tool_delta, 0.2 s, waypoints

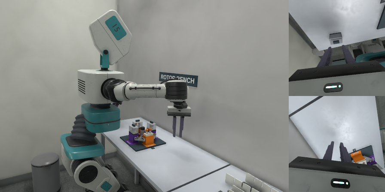R 205 410 1010, 0 100 0, -100 0 2, 25. L -260 433 1420, -36 91 -18, 44 0 -90, 45. Base. Camera 1232, 1 18 98, 100 -3 0

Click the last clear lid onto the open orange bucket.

R500500500 L500500502500500500500 B500500500
